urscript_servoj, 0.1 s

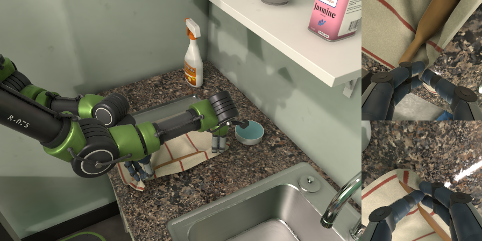R joints -2 26 64 35 -69 118, 664 -138 59, 0 0 -100, -53 -85 0, 0, tips 0 -5 146, 12 5 147, -12 6 147. L joints -45 4 96 12 -61 162, 402 -132 58, 0 0 -100, 48 -88 0, 0, tips 0 7 145, 12 -4 146, -12 -4 146. Torso joints 803. Camera 262 -746 837, 30 67 -67, 90 -43 -3
servoj([-0.0420, 0.4620, 1.1251, 0.6042, -1.2077, 2.0613]) # right
rq_move(255) # right
set_thumb([0.000, -0.005, 0.146]) # right
set_index([0.012, 0.005, 0.147]) # right
set_middle([-0.012, 0.006, 0.147]) # right
servoj([-0.7935, 0.0679, 1.6688, 0.2046, -1.0648, 2.8223]) # left
rq_move(255) # left
set_thumb([0.000, 0.007, 0.145]) # left
set_index([0.012, -0.004, 0.146]) # left
set_middle([-0.012, -0.004, 0.146]) # left
set_torso([0.803])

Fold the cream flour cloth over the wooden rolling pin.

servoj([-0.0774, 0.4672, 1.1201, 0.5925, -1.1880, 2.0936]) # right
rq_move(254) # right
set_thumb([0.000, 0.019, 0.132]) # right
set_index([0.012, -0.014, 0.137]) # right
set_middle([-0.012, -0.015, 0.137]) # right
servoj([-0.7571, 0.0322, 1.7123, 0.2271, -1.0829, 2.7856]) # left
set_thumb([0.000, -0.015, 0.134]) # left
set_index([0.012, 0.012, 0.138]) # left
set_middle([-0.012, 0.013, 0.138]) # left
